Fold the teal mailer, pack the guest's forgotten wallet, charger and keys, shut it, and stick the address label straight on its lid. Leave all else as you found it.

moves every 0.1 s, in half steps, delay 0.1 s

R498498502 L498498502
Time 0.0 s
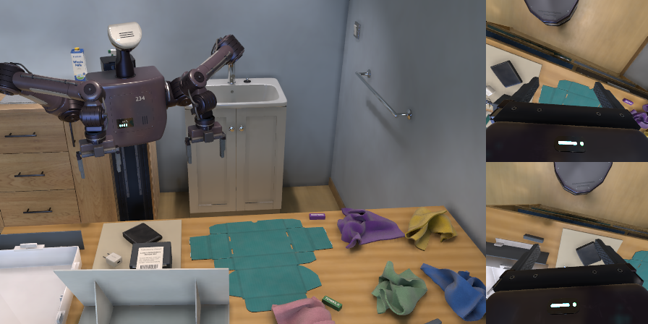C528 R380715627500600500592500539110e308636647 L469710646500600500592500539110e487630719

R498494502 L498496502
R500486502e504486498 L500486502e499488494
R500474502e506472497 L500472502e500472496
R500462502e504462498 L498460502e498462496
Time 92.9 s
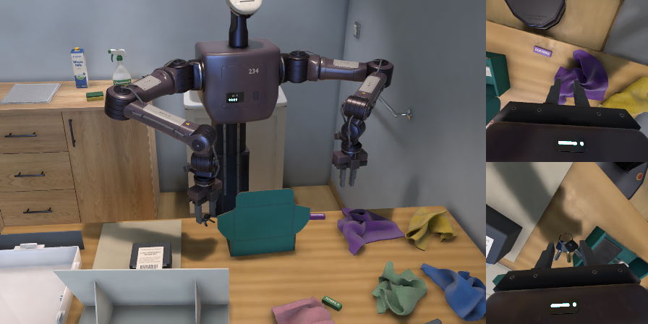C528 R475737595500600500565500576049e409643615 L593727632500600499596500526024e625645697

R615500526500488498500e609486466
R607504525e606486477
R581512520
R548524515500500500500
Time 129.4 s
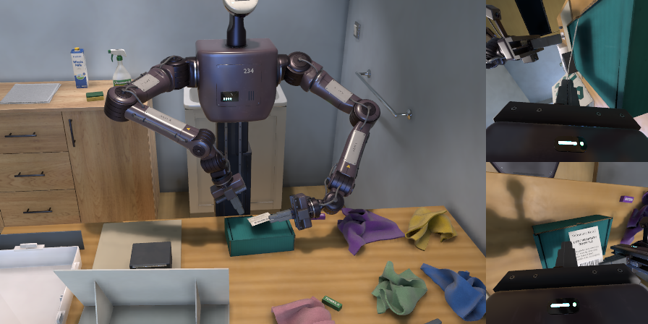C528 R503741608542591500589458518000e406647621 L524737591404516478522593470000e610675670

R560510512494500499500e554514480 L499524494
R541518510494500499500e539518488 L500512496
R521524506496500498500e523514493
R506526503 L496498502
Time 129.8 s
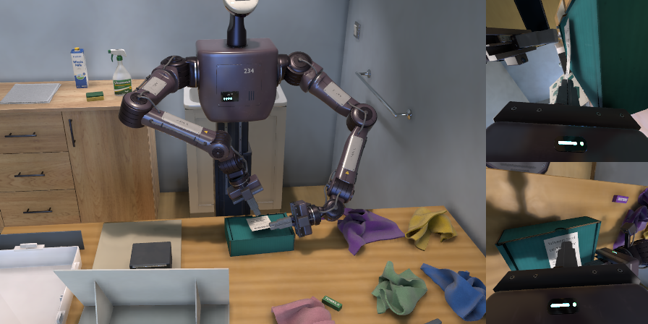C528 R516744610543590496589459520000e417650617 L524742590404516478522593470000e607678668

R500520502
R496512502
L500498500500500500514
hold
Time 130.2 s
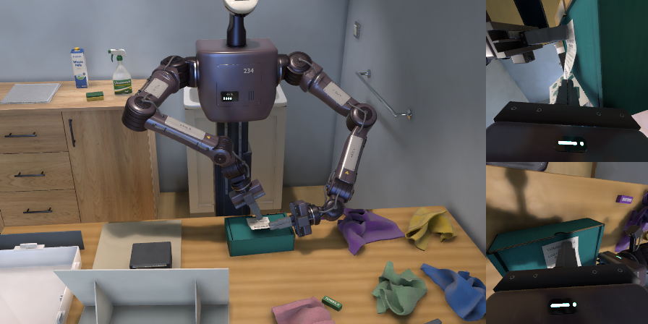C528 R517748611544590495588458521000e419653617 L524742590404516478522593470000e607678668

hold
hold
hold
hold
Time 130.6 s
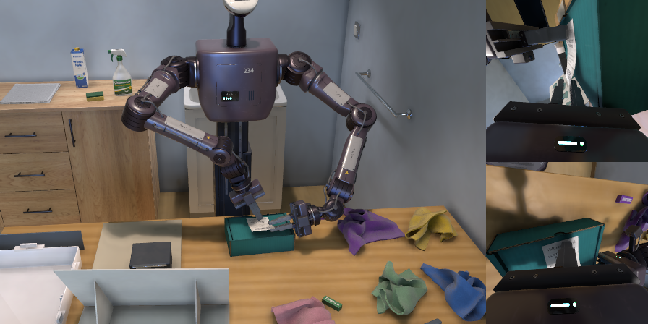C528 R517748611544590495588458521000e419653617 L524742590404516478522593470014e607678668

L502498502
L515498504
L527498509
L539500512
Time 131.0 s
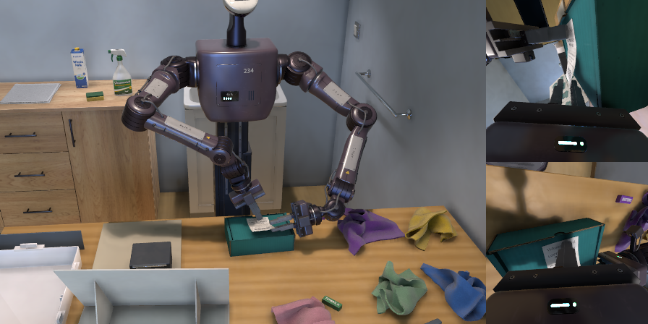C528 R517748611544590495588458521000e419653617 L526742590404516478522593470014e608678668

R496502502 L548496513500500498500
R496492500 L546472513501500490500
R497480494 L546450513504500481540e538436516
R504480463514500503500 L560444514506500477540e538424520
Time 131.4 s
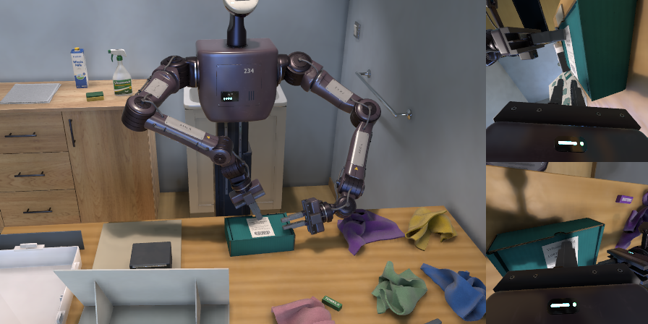C528 R517748611543590495589458521000e419652617 L536739592404519478525592470014e612673672

R509490437527500505500 L574452516505500475540
R507504451520500502500 L584462517505500473540
R502514484 L584466517505502475540
R496516502500500500500 L570468517506502479500
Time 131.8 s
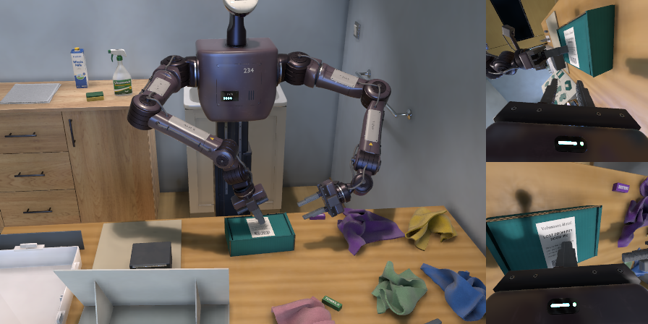C528 R519746601542591507589458515000e424651615 L552729595410538478543587474044e620657680

R494512505 L550476515504502483500
L525488509
R494506503 L506496501502500498500
R494494503
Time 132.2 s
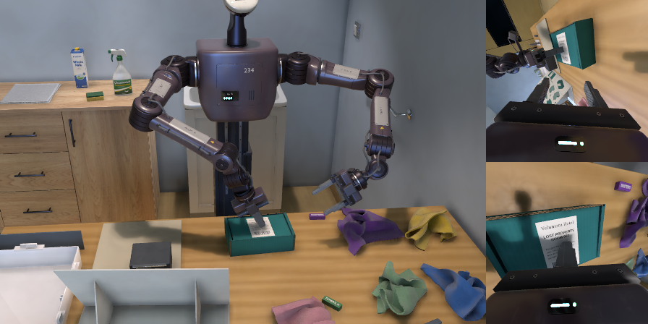C528 R519748600542590507589457515000e425653615 L564724598415549480552582476069e623651684

R496482496
R504480463e521482494
R509488437
R507502455
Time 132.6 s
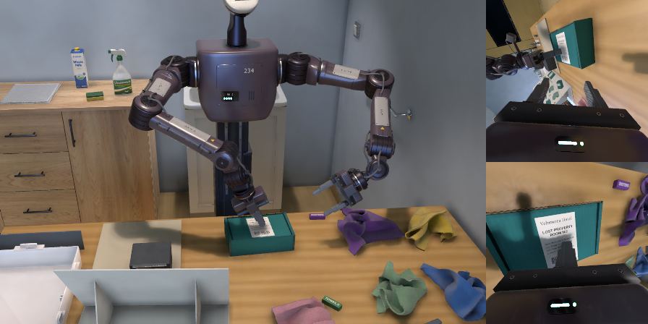C528 R519745597542591507589458515000e426650615 L564724598415549481552582477069e623651683

R501514486
R498516500
R496512502
R496508502
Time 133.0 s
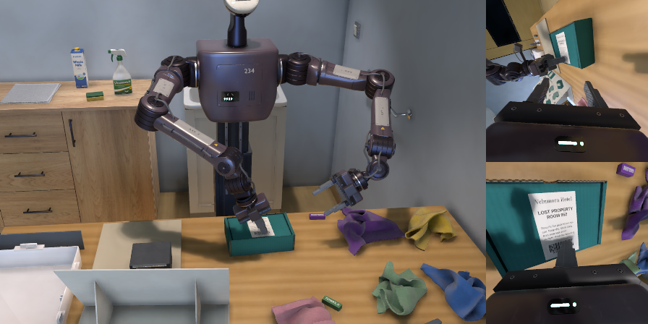C528 R521747591542591507589458515000e429651614 L564724598415549481552582477069e623651684

R496502502
R496478502
R490450501500500500540
R468430497500500500540
